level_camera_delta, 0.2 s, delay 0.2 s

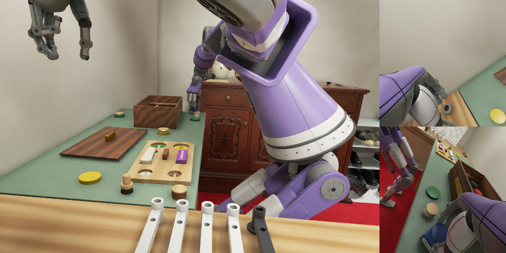R 38 265 1390, 0 100 0, -39 0 -92, 35, tips 15 21 124, 24 70 125, 6 71 125, -10 40 63. L -234 0 491, 0 100 0, 99 0 -10, 45, tips 15 -9 125, 21 -71 127, 4 -67 126, -10 -40 66. Base. Camera 1072, 1 27 96, 100 -4 0

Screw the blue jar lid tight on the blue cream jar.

R500503500500575500485t503528492i498485496m500487496r500501496 L500500500500500500499t500501500m500500500r500500500
